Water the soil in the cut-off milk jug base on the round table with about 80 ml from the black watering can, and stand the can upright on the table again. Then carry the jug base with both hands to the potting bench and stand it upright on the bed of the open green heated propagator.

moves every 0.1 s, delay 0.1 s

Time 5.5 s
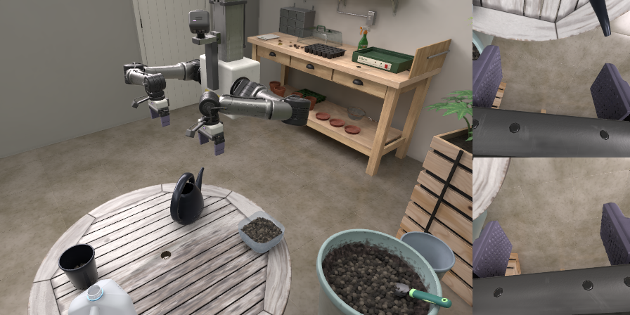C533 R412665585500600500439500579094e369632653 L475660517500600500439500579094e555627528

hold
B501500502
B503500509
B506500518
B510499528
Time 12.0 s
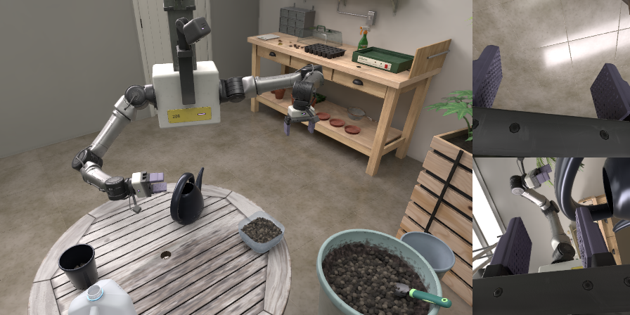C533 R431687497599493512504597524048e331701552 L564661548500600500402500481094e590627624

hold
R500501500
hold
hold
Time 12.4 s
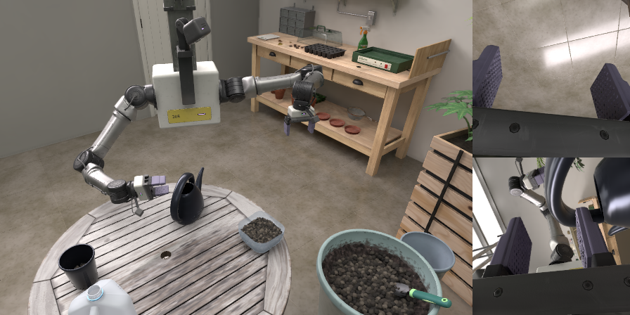C533 R432690497599493513504597524048e332702552 L564660548500600500402500481094e590627624

hold
R507500501
R515500503
R525499504
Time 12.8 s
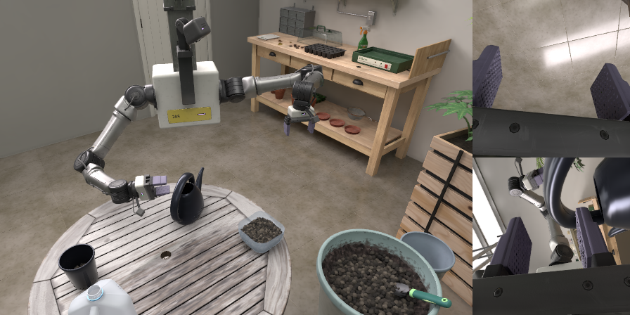C533 R434690498599493513504597524048e333703552 L564661548500600500402500481094e590627624

R531499505
R532498505
R527498504500500500468
R519499503
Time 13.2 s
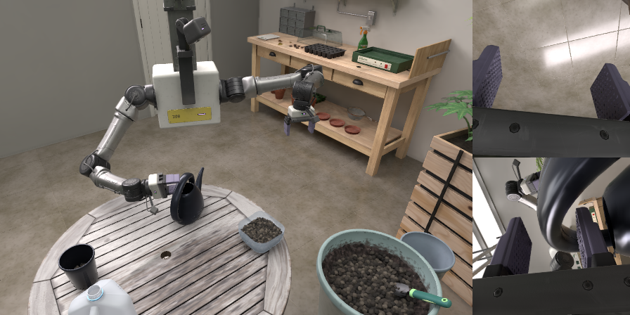C533 R446689500599493513504597524048e340705548 L564660548500600500402500481094e590627624

R512499501
R506500501e502498496
hold
hold
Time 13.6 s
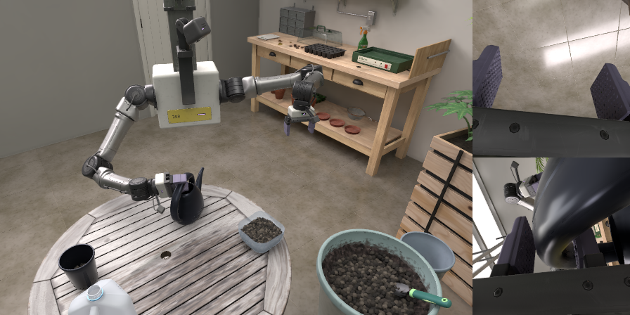C533 R451689500599493513504597524034e343705546 L564661548500600500402500481094e590627624

hold
hold
hold
hold
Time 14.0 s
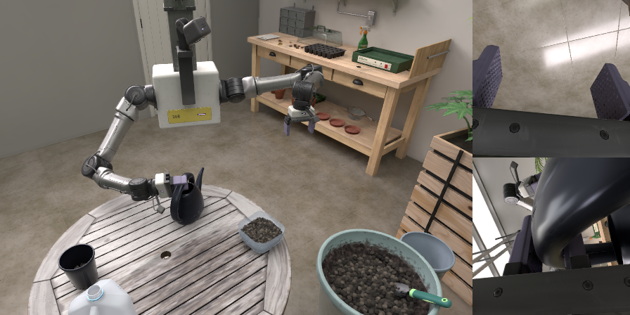C533 R451689500599493513504597523022e343705546 L564660548500600500402500481094e590627624

hold
R500494499
R501488497
R505480489501503499500
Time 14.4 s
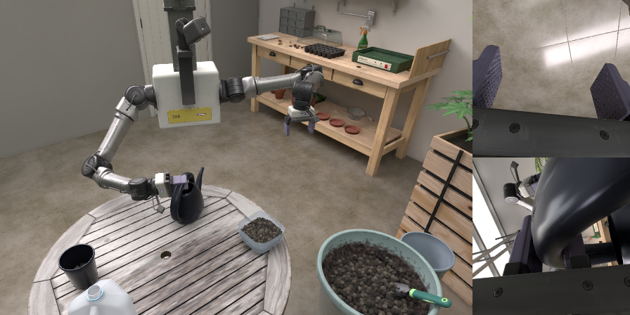C533 R451688500599493513504597524022e343705546 L564661548500600500402500481094e590627624

R510475481501505499500
R517474470501508500500
R522477461501510500500
R524482454501511499500
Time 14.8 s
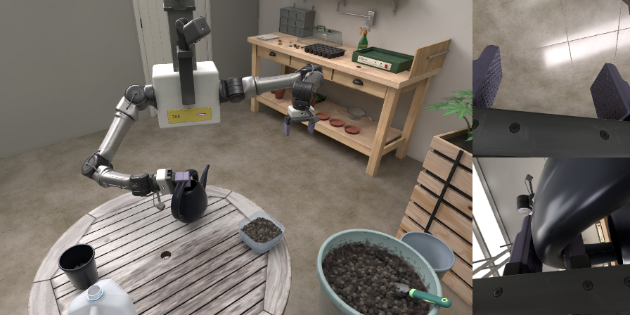C533 R456679490600493504506597523022e347700540 L564661548500600500402500481094e590627624

R526486453501511500500e530485477
R526489452500511501500e531482477
R525490451498510502500e534482479
R526493451496510503500e538482481
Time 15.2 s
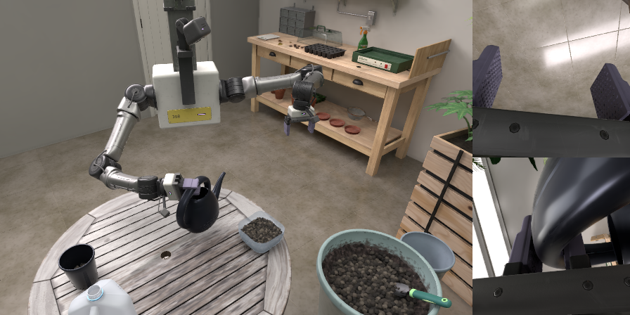C533 R467674471599493489509597521022e360694530 L564661548500600500402500481094e590627624

R526494451495510504500e540480482
R526496451494510505500e543479484
R526497451494511506500e546477486
R525497452494511506500e548474489
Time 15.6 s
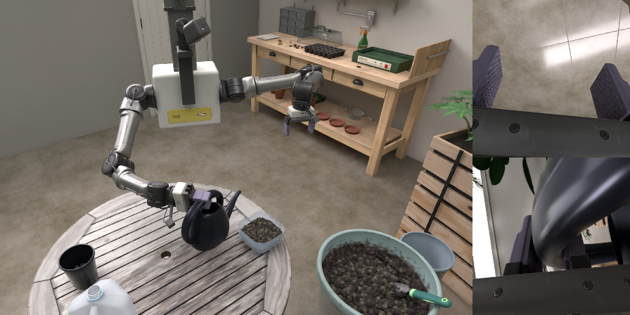C533 R478672450597498475504599510022e377687522 L564661548500600500402500481094e590627624

R523498455494511506500e550472492
R518499465496508505500e544474496
R512499477499505503500e533479498
R506500488e518488499
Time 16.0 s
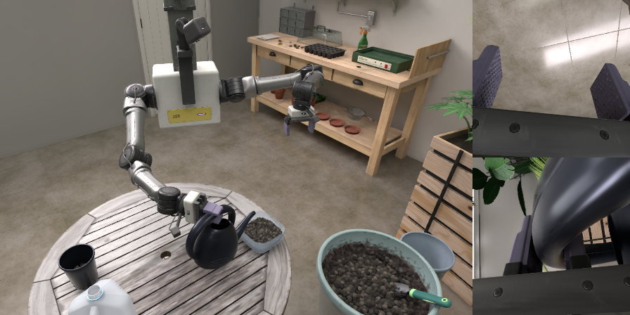C533 R487672434593503463498600502022e398676519 L564660548500600500402500481094e590627624

Re506495499
hold
hold
R500498499
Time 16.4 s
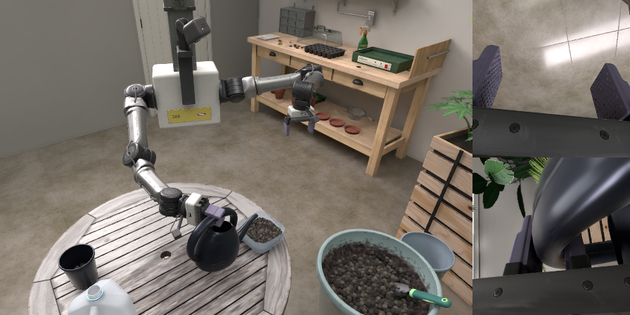C533 R488672432592504462497600503022e402673519 L564661548500600500402500481094e590627624

hold
R501498500499500501500
R503497502497500503500
R506495504495500506500
